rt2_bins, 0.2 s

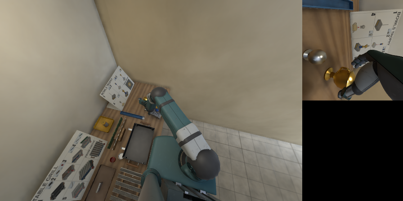R 548 405 84, 74 -5 -67, 6 100 -1, 80, tips 15 -1 125, 21 95 126, 4 94 126. Camera 6 191 1026, 51 13 -85, 26 -97 0

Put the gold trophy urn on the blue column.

0 138 128 120 128 128 126 59 128 129 128 128 127 128 128 126 128
